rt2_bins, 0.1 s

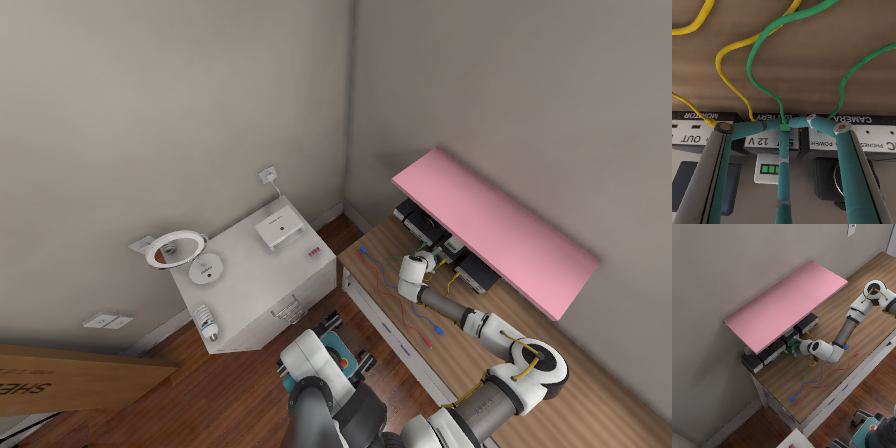R 682 21 803, 72 -8 -69, 40 86 32, 15, tips 0 -13 199, 13 7 198, -12 7 200. Base. Camera 127 44 1759, 30 36 -88, 76 -65 0

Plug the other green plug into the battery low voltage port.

0 128 128 128 128 128 128 255 128 128 128 128 128 128 128 128 128 128 128 128
